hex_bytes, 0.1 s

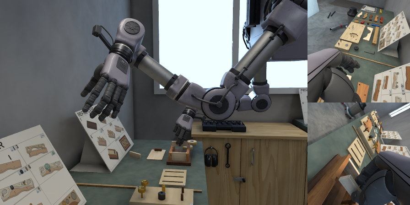R 121 357 1213, -42 91 0, -15 -7 -99, 2, tips 14 38 124, 21 54 126, 5 55 125, -12 43 55, -28 40 51. L -162 73 613, -64 77 -3, -35 -25 90, 96, tips 15 12 123, 26 -105 124, 5 -106 125, -16 -106 122, -40 -102 103. Base. Camera 439, 0 13 99, 100 2 0

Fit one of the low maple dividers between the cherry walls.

8067FD804800800800FFF800800800800800800800800800800800800800800800800800800800800800000800800800800800800800800800800800800800800800800800800
